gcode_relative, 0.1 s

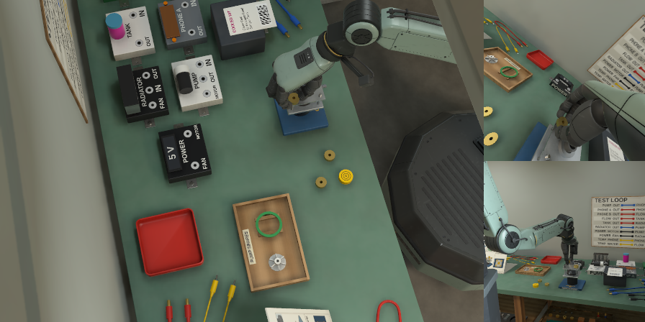R 556 -342 137, 0 0 -100, 94 -34 0, 16, tips 19 38 149, 32 73 150, 8 73 149, -13 50 69. Base. Camera 1051 163 1591, -20 -29 -94, -83 56 1

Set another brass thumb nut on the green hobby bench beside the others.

G91 G1 X0.0 Y0.0 Z1.4 A0.0 B0.0 C0.0 S0.7
M100 (ring) 0.0 1.8 -0.6
